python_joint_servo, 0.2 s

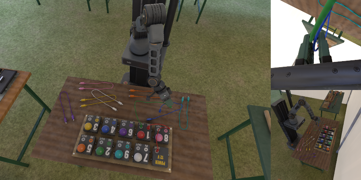R joints -27 35 124 124 33 -27, 439 293 176, 31 67 -67, -79 -21 -57, 13. Torso joints 563. Base. Camera 952 184 1058, -52 -12 -84, -27 96 3
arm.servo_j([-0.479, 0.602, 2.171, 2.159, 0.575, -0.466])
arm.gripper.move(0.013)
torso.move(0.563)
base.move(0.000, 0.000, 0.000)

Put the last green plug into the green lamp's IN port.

arm.servo_j([-0.451, 0.527, 2.155, 2.223, 0.379, -0.651])
arm.gripper.move(0.000)
